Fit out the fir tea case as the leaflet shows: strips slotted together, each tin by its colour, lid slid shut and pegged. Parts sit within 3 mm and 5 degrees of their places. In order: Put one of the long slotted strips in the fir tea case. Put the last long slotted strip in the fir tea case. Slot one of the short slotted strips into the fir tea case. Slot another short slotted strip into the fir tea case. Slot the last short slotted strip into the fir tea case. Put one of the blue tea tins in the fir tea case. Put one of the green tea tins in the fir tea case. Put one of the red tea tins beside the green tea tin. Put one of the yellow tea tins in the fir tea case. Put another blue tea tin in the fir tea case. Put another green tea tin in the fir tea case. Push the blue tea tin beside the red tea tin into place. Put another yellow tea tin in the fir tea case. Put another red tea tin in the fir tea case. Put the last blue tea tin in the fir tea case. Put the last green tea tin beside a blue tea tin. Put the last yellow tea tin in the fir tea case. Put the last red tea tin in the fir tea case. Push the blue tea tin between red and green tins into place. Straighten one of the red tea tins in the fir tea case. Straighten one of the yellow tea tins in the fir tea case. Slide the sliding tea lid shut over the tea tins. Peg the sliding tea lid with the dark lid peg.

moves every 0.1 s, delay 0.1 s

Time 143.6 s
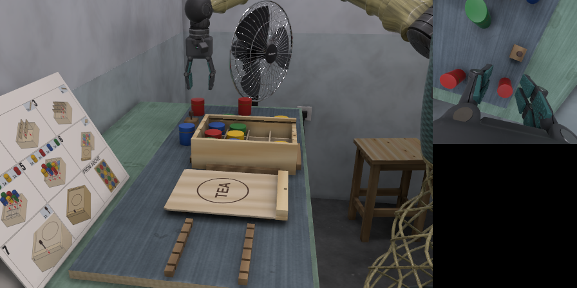C522 R485581581501600499400501509057e583491644

R491512514501504501500
R496509505
R499505501
R500502499
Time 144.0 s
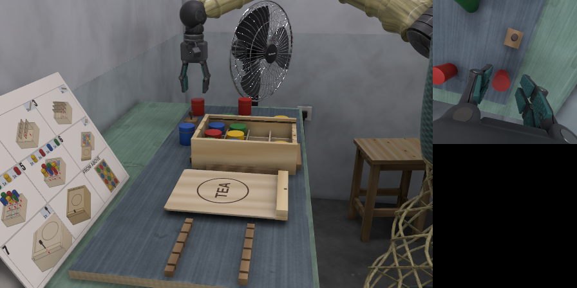C522 R482586587500600500401500514057e582493644

hold
hold
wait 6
R501504499
R501509499
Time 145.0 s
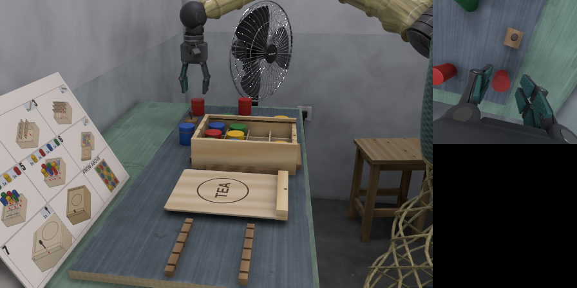C522 R482586587500600500401500514057e581493644

R501515500
R501518501
R501518500
R500514499
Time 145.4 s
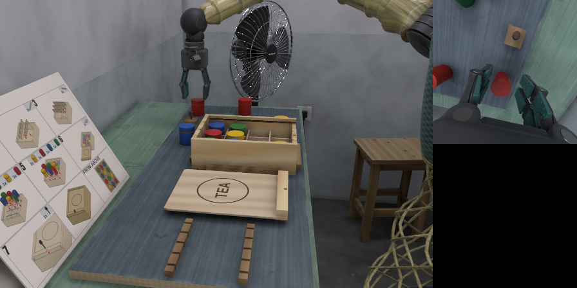C522 R482592587500600500401500514057e580495644

R500508499
R500504499e499505501
R501502499
hold
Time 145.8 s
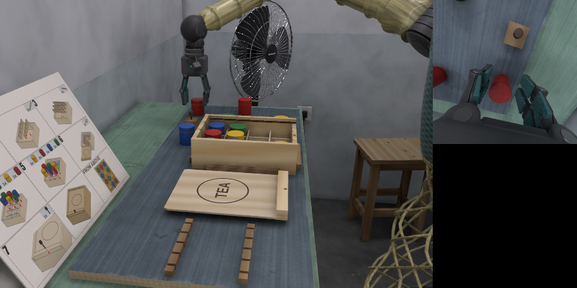C522 R482597587500600500401500514057e579496644

hold
R500499499500500500460
R500499500500500500460
R500499500500500500460
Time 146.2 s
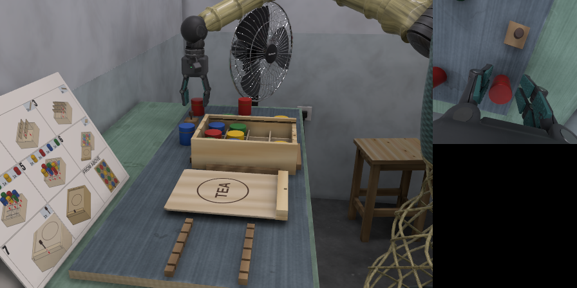C522 R482597587500600500401500514056e579497644

R500500499500500500490
R500499499500500500490
R500499499500500500490
hold
hold
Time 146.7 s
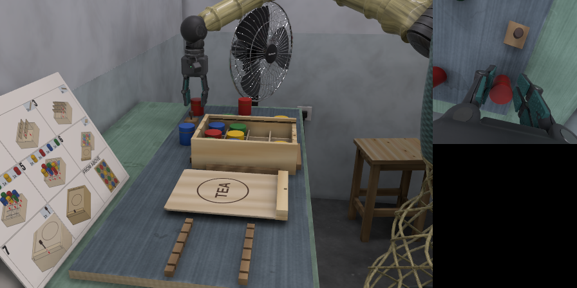C522 R482597587500600500401500514045e579497644

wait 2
R501493499
R501486500
R501474500
R501465499
